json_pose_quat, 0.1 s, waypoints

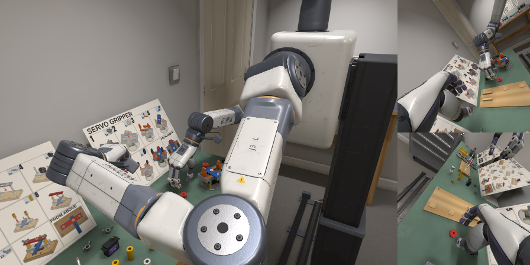R 389 116 65, 0 0 -100, 25 97 0, 34, tips 14 23 124, 24 71 125, 6 72 125, -10 40 66, -21 39 60. L 409 360 222, 18 -36 -92, -40 82 -40, 40, tips 15 -19 124, 21 -74 125, 4 -74 125, -12 -75 122, -28 -77 109. Base. Camera -71 757 596, 48 -78 -39, -86 -52 -1
{"right": {"position": [0.389, 0.116, 0.065], "rotation": [0.000, 0.124, 0.992, -0.001], "gripper": 0.034, "thumb": [0.014, 0.023, 0.124], "index": [0.024, 0.071, 0.125], "middle": [0.006, 0.072, 0.125], "ring": [-0.010, 0.040, 0.066], "little": [-0.021, 0.039, 0.060]}, "left": {"position": [0.409, 0.360, 0.222], "rotation": [0.047, -0.219, 0.954, -0.199], "gripper": 0.040, "thumb": [0.015, -0.019, 0.124], "index": [0.021, -0.074, 0.125], "middle": [0.004, -0.074, 0.125], "ring": [-0.012, -0.075, 0.122], "little": [-0.028, -0.077, 0.109]}, "base": [0.000, 0.000, 0.000]}

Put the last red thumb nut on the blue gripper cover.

{"right": {"position": [0.389, 0.116, 0.057], "rotation": [0.001, 0.123, 0.992, 0.001], "thumb": [0.015, 0.022, 0.124], "index": [0.023, 0.071, 0.125]}, "left": {"position": [0.408, 0.359, 0.222], "rotation": [0.048, -0.218, 0.954, -0.201], "middle": [0.004, -0.075, 0.125], "little": [-0.028, -0.078, 0.109]}}
